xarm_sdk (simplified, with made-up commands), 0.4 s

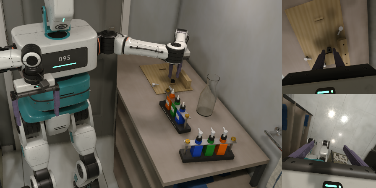R 333 -168 257, 0 0 -100, 0 -100 0, 128. L 28 683 52, 1 0 -100, 30 95 0, 34. Base. Camera 1310 -381 1088, -67 45 -58, 49 87 10
right.set_servo_cartesian([332.5, -168.2, 257.2, -180.0, 0.0, 0.0])
right.set_gripper_position(850)
left.set_servo_cartesian([27.7, 683.2, 51.9, -180.0, 0.4, 162.7])
left.set_gripper_position(223)
base.move(0.0, 0.0, 0.0)

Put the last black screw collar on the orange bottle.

right.set_servo_cartesian([332.5, -168.1, 257.2, -180.0, 0.0, 0.0])
left.set_servo_cartesian([27.9, 683.8, 25.8, -180.4, -0.2, 162.2])
